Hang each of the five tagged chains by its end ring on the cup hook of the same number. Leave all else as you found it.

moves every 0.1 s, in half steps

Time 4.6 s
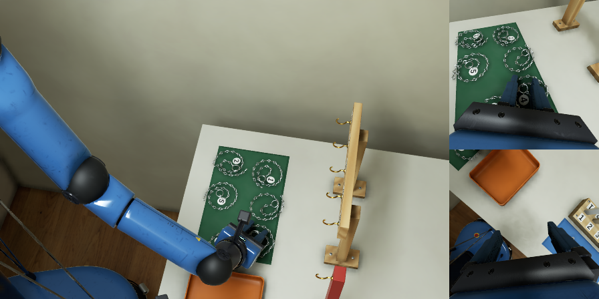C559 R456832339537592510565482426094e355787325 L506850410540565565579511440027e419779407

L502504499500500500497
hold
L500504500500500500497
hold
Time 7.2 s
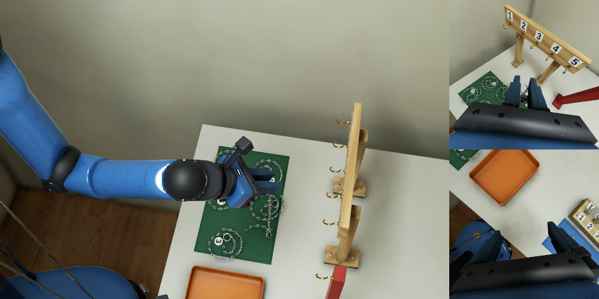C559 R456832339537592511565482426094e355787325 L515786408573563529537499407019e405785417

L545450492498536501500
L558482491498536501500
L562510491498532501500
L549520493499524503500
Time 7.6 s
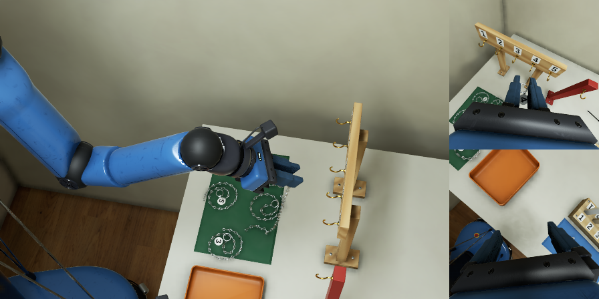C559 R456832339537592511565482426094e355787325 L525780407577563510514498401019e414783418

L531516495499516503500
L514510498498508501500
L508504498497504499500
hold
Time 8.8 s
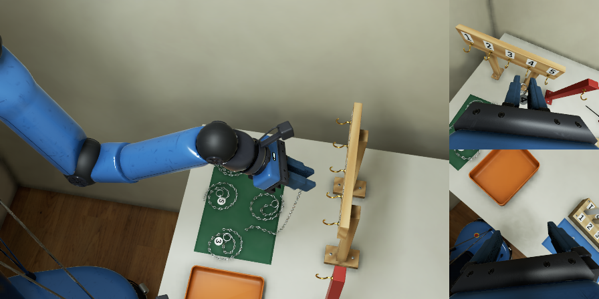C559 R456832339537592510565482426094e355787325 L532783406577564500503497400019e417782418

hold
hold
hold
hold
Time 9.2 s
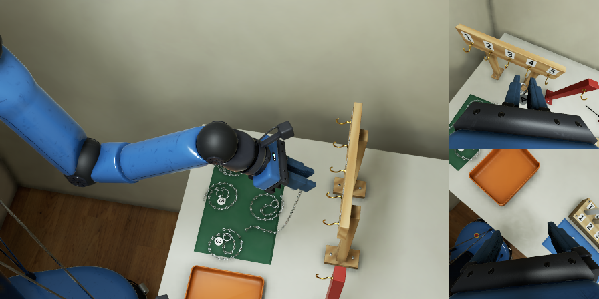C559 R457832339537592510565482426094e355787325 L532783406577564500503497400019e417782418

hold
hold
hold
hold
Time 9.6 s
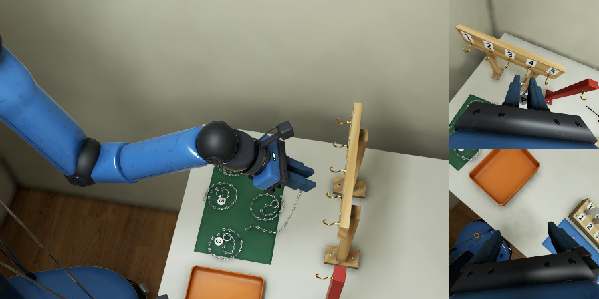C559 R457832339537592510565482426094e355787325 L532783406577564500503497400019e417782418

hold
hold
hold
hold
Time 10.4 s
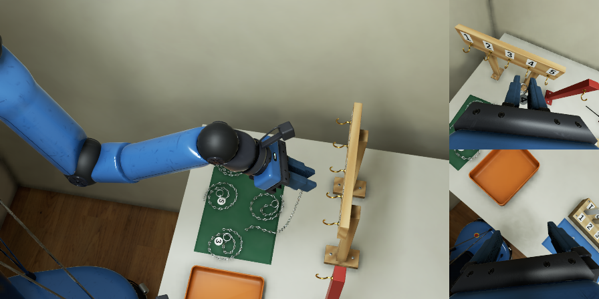C559 R456832339537592510565482426094e355787325 L532783406577564500503497400019e418781418

L539520493
L541520492
L535518495
L527516496
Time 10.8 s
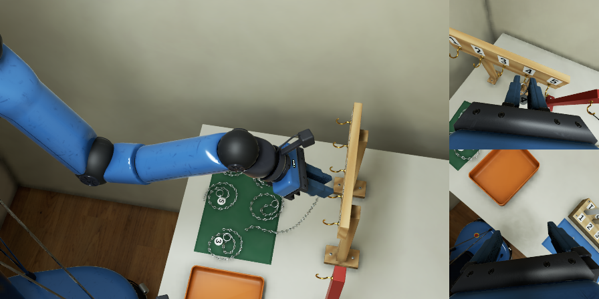C559 R457832339537592510565482426094e355787325 L542787404576565501503498400019e424779417

L514516498
L505518497
L500520500502500499500
L498520501
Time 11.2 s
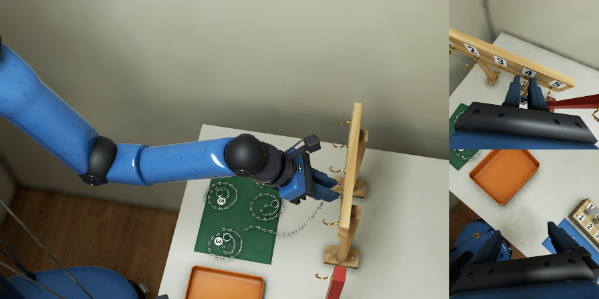C559 R456832339537592510565482426094e355787325 L544791404576565501503498400019e425778417

L500516500
L500512500500500500506
hold
hold
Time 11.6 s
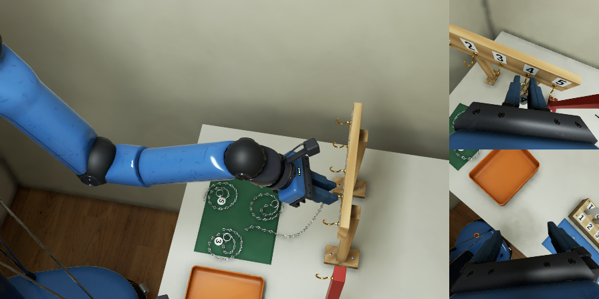C559 R457832339537592510565482426094e355787325 L544794404576565501503498400019e424779417

hold
hold
L500502500
hold
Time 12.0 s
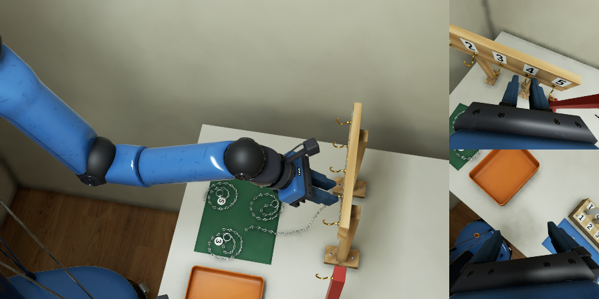C559 R456832339537592510565482426094e355787325 L544794404576565501503498400025e424779417

hold
hold
hold
hold
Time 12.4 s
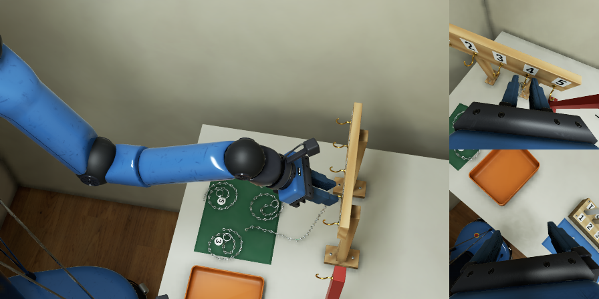C559 R457832339537592510565482426094e355787325 L544794404576565501503498400025e424779417

hold
hold
hold
hold
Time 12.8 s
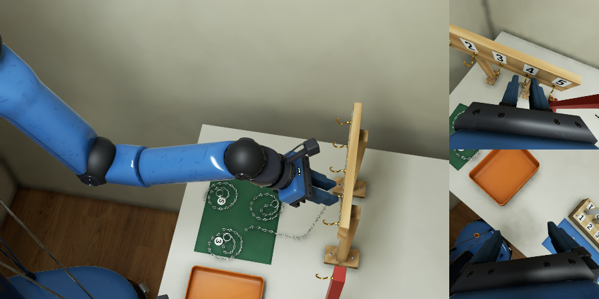C559 R457832339537592510565482426094e355787325 L544794404576565501503498400025e424779417

hold
hold
hold
hold
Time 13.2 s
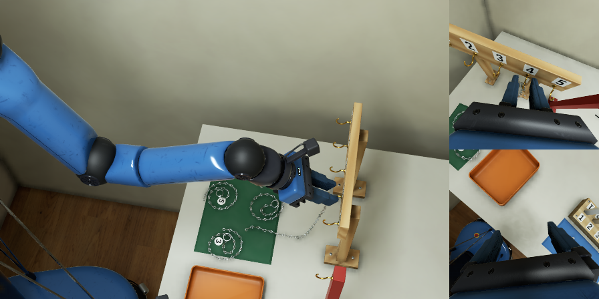C559 R457832339537592510565482426094e355787325 L544794404576565501503498400025e424779417

hold
hold
hold
hold
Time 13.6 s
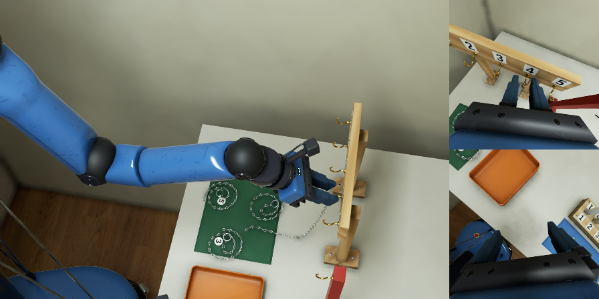C559 R457832339537592510565482426094e355787325 L544794404576565501503498400025e424779417

hold
hold
hold
hold
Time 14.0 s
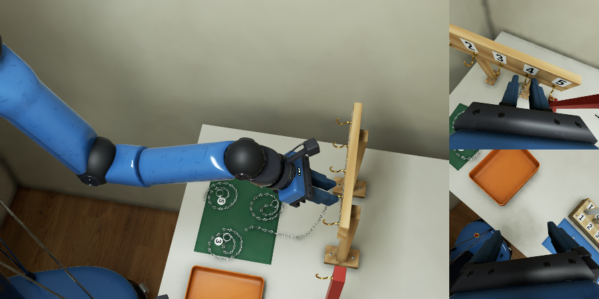C559 R457832339537592510565482426094e355787325 L544794404576565501503498400025e424779417

hold
hold
L477496502
L454494506500498500539
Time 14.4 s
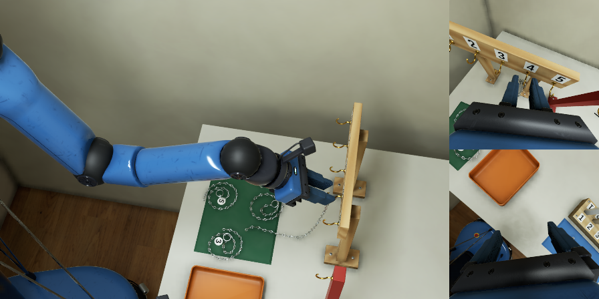C559 R457832339537592511565482426094e355787325 L541793404576565501503498400025e422780417

L441504512500490500500
L440516517500482500500
L446530521501472502500
L454542524501466502500
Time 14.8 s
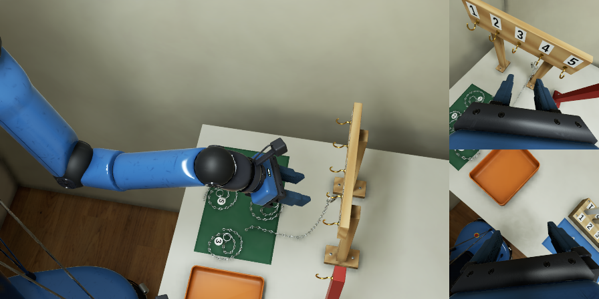C559 R456832339537592510565482426094e355787325 L528797408575565514520498402051e412783418

L458546524501464502500
L457546526499462503500
L455546527499462503500
L454546525501464502500
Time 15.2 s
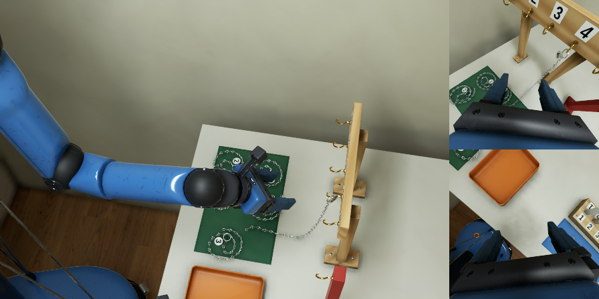C559 R457832339537592510565482426094e355787325 L518807414567566534547498412064e405785418

L455546527501464502500
L456546525499462503500
L454546525499462503500
L454546525501464502500
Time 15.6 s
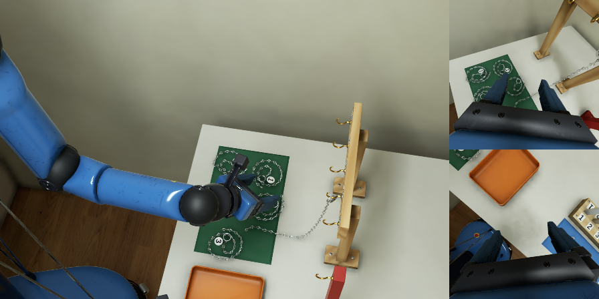C559 R456832339537592510565482426094e355787325 L510816419555567549567499426064e403785418

L454546525501464502500
L456544525498464501500
L455544523498462501500
L454546524499462503500
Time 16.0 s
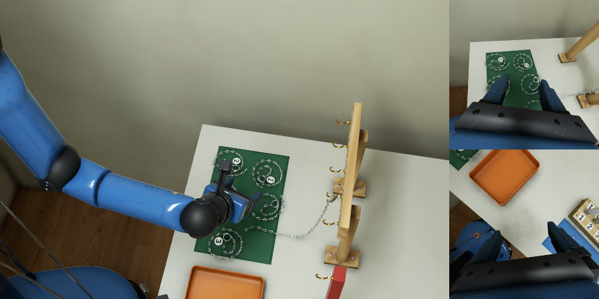C559 R456832339537592510565482426094e355787325 L498827425536568564587499451064e403785418

L455546523499464503500
L456544525498464501500
L457540522498468501500
L463536519498472501500
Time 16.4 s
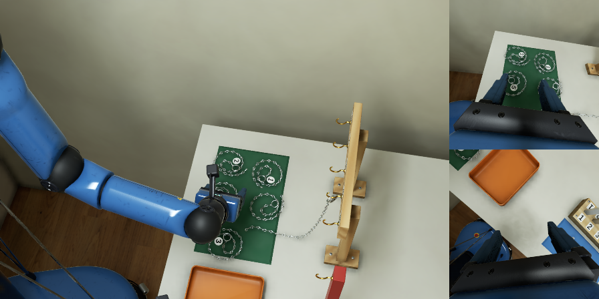C559 R457832339537592510565482426094e355787325 L489836430518569570597499475064e404785417

L472528515498478501500
L480520509499484503500
L487512506499488503500
L493508503500494500500
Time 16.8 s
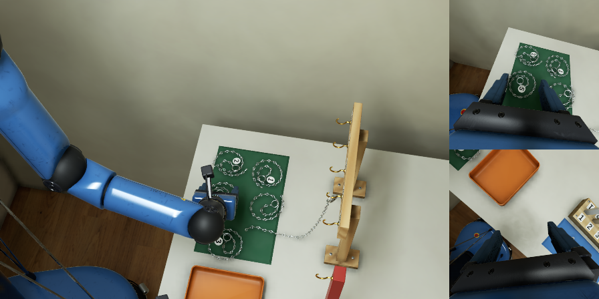C559 R456832339537592510565482426094e355787325 L485840432510569571599500486064e405785417

L496504502500498500500
hold
L500502500
hold
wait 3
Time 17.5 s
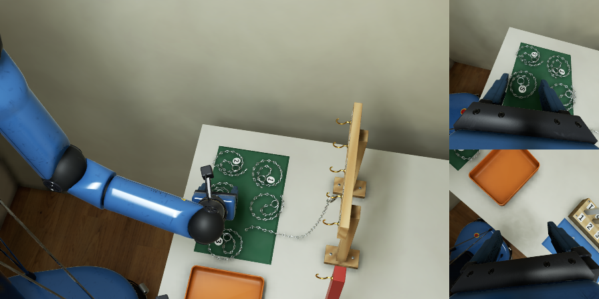C559 R457832339537592510565482426094e355787325 L484840432509569572599500487064e405785417

L499502503499496498497
L499504503499494498500
L500506504500492500500
L498506505500492500497
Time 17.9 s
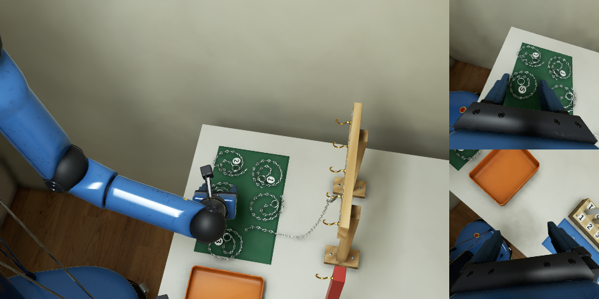C559 R456832339537592510565482426094e355787325 L484841433506569572600500491061e407785417

L500506504499492498500
L500506504499492498497
L500504504500492500500
L499504503500494500497
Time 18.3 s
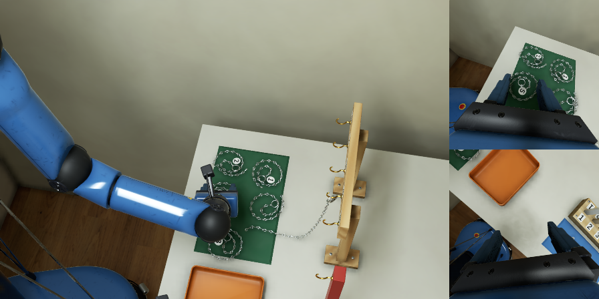C559 R456832339537592510565482426094e355787325 L484842434503570572600499498055e409784417

L497504503500494500500
L498506505502492499497
L500506504501492497500
L500504504499492498497
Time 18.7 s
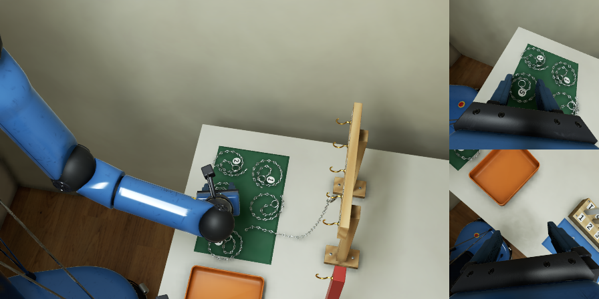C559 R457832339537592510565482426094e355787325 L484843435499569572600498503049e410784416

L500504504499492498500
L499506503500494500497
L499506503500494500500
L500504504499492498497
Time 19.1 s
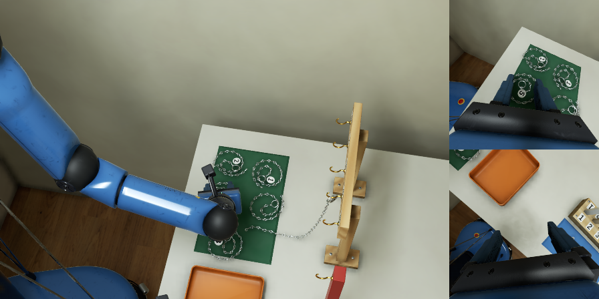C559 R456832339537592510565482426094e355787325 L484843436496569572600497509043e412783416

L500504504499492498500
L500506504500492500497
L497506503500492500500
L497504503500492500497
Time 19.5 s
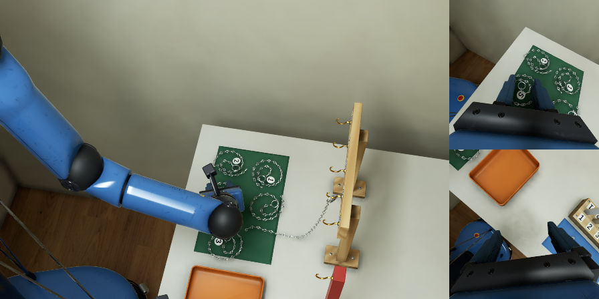C559 R457832339537592510565482426094e355787325 L484844437492570571599497515037e415782416

L500504504502494499500
L500506504501494497497
L500506504499492498500
L500504504500492500497
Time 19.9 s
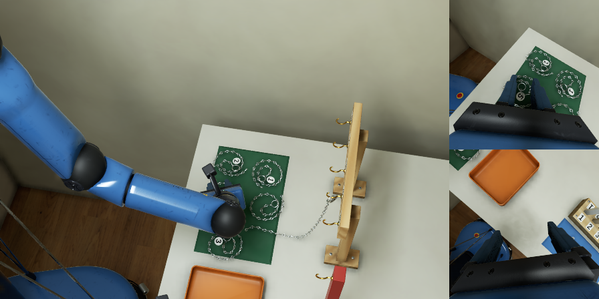C559 R456832339537592511565482426094e355787325 L484845438488569571598496520031e417782416

L499506503500492500500
L499508503499492498500
L497508503499492498500
L500508504500494500500
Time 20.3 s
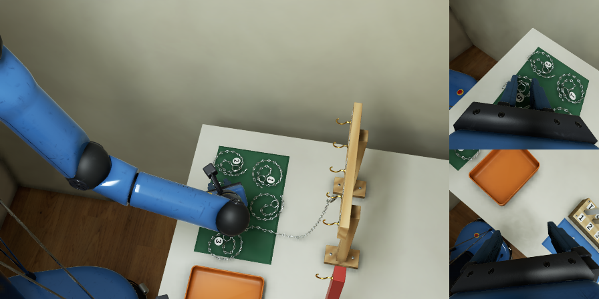C559 R457832339537592511565482426094e355787325 L483846438484570570596495527028e419781416

L500510504500494500500
L499514503501492497500
L499518503
L501518502500500500515
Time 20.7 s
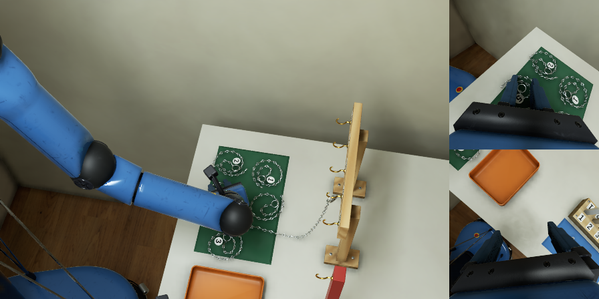C559 R457832339537592510565482426094e355787325 L483849439482569570595494531028e421780416

L500512500
hold
hold
L500504500
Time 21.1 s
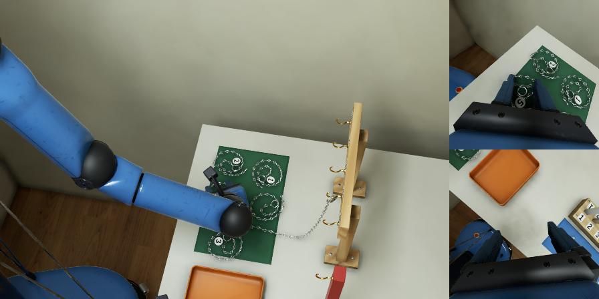C559 R456832339538592511565482426094e355787325 L483850439482569570595494530043e422780415

hold
hold
L504504505
L504504509
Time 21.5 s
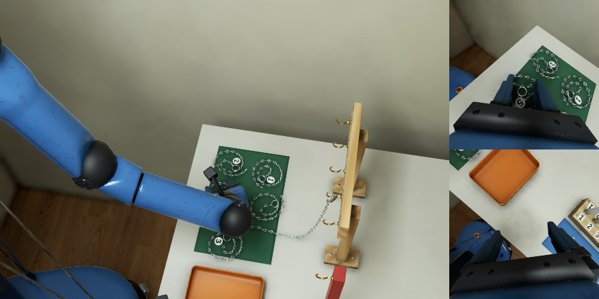C559 R456832339538592511565482426094e355787325 L483850439482569570595494530042e422779416

L504504509
L503502505
L503490501
L500476496498500501521
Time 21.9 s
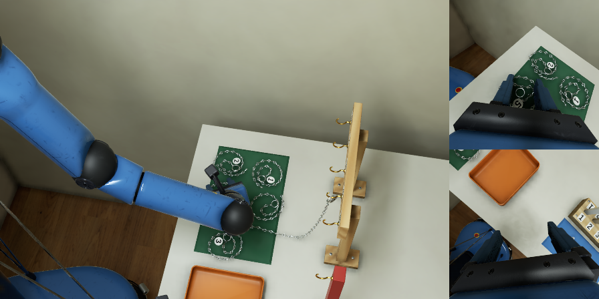C559 R456832339537592511565482426094e355787325 L484850440482569570595494530043e422780416

L502466479500502504500
L503464468499504507500
L504472470498504505500
L502484477500502504500
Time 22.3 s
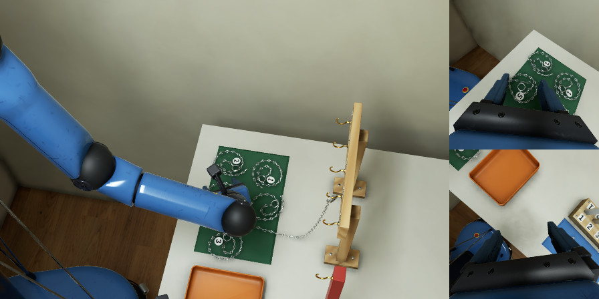C559 R456832339537592510565482426094e355787325 L484843435481570569596498528061e421780415

L502492486
L502496495
L501498497498502501500
hold
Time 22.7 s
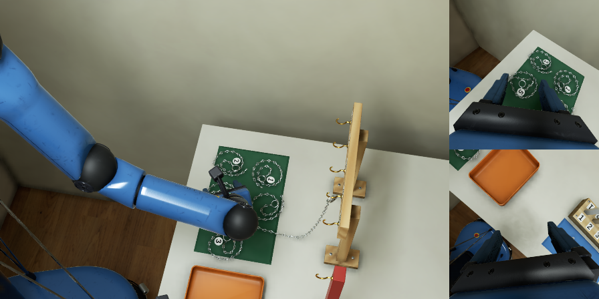C559 R457832339537592510565482426094e355787325 L485840432481570569596500527064e422779414

L497502499500500500500
hold
L500502500
hold
hold
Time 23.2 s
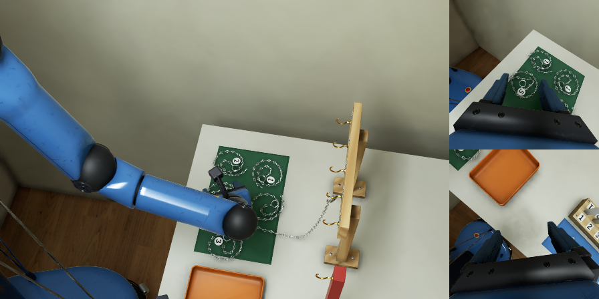C559 R457832339537592511565482426094e355787325 L485840432481570569596500527064e422779414

hold
hold
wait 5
L499504503498498501497
L497506503497496499500
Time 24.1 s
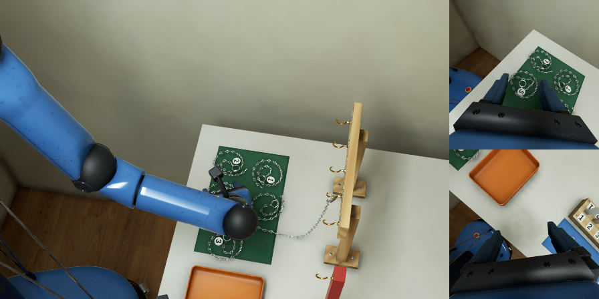C559 R456832339537592510565482426094e355787325 L485841433480570569596500528064e422779414

L499506503497494497500
L500506504495494498500
L498506505496494500500
L497508503497494499497
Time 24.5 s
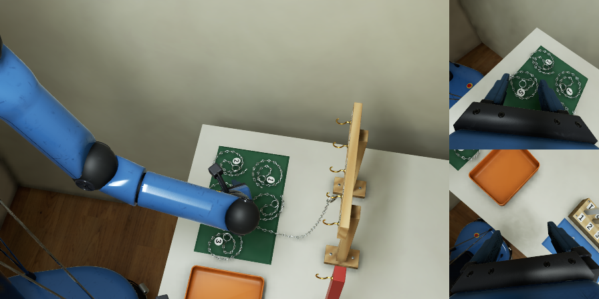C559 R457832339537592511565482426094e355787325 L485842433478572566595500532061e423779415

L499508503497494499500
L499506503495494498497
L497506503495494498500
L498506505497494499497
